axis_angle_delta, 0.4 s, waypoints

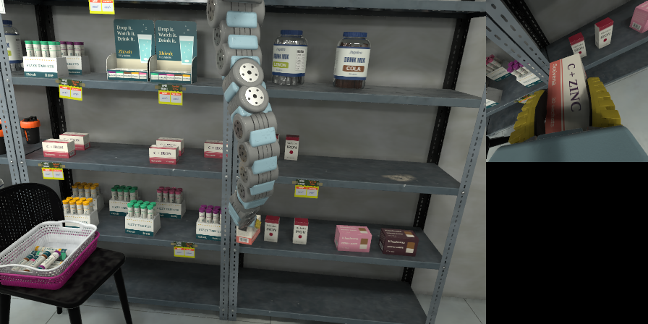R 374 -60 739, 81 -10 -58, -19 -97 -11, 66. Base. Camera -990 -88 1473, 95 4 -32, 6 -100 4

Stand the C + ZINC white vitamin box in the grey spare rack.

position: 0.8 -9.1 3.2; rotation: 0.00 0.00 -1.00 25.8; gripper: 5.7
base: 0.0 0.0 0.0
